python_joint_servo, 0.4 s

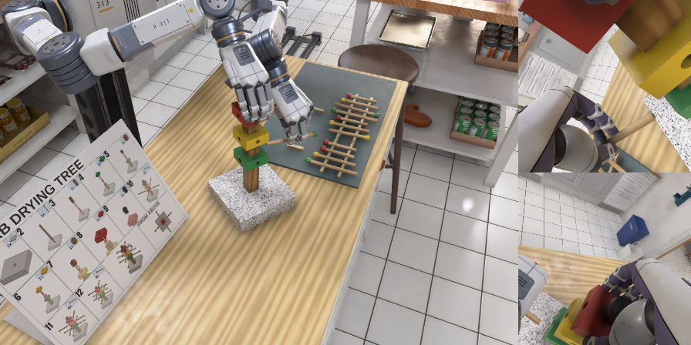R joints 98 14 -76 72 57 -95 66, 676 -44 291, 0 0 -100, 97 -24 0, 53, tips 16 13 124, 21 82 125, 4 82 125, -13 81 121, -27 89 109. L joints 84 19 -77 75 51 -75 39, 701 64 154, 5 16 -99, -97 25 0, 3, tips 14 -38 124, 25 -55 125, 5 -57 124, -10 -43 56, -22 -42 51. Torso joints 696. Base. Camera 1229 -622 882, -48 52 -70, 73 68 1
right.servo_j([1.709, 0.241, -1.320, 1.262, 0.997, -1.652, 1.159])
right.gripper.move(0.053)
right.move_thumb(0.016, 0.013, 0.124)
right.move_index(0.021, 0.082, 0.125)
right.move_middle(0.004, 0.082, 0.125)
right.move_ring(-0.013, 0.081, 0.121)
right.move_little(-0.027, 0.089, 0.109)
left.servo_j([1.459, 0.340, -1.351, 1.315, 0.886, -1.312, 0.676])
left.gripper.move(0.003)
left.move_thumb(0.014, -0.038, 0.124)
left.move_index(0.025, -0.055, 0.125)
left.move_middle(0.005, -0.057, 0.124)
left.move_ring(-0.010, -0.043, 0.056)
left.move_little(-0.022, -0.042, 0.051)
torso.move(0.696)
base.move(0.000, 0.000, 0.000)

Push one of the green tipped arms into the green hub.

right.servo_j([1.693, 0.241, -1.326, 1.262, 0.988, -1.640, 1.164])
right.gripper.move(0.038)
right.move_thumb(0.018, 0.048, 0.116)
right.move_index(0.020, 0.061, 0.122)
right.move_middle(0.004, 0.071, 0.123)
right.move_ring(-0.012, 0.076, 0.121)
right.move_little(-0.027, 0.089, 0.110)
left.servo_j([1.464, 0.309, -1.354, 1.290, 0.880, -1.332, 0.694])
left.gripper.move(0.000)
left.move_thumb(0.020, -0.062, 0.114)
left.move_index(0.020, -0.040, 0.119)
left.move_middle(0.006, -0.048, 0.120)
